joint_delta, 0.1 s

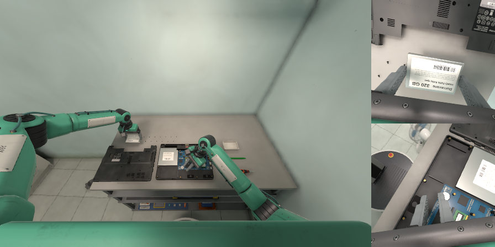R joints 18 13 -36 100 -127 97 -83, 452 -7 69, -22 49 -85, 80 59 13, 19. L joints 81 42 -115 70 94 -59 29, 666 367 65, 0 0 -100, 0 100 0, 99. Torso joints 768. Base. Head 0 46. Camera 137 1 760, 69 0 -72, 0 -100 0

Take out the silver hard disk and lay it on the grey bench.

R614519398430561545382529 L464472517392531506417490 B500500500
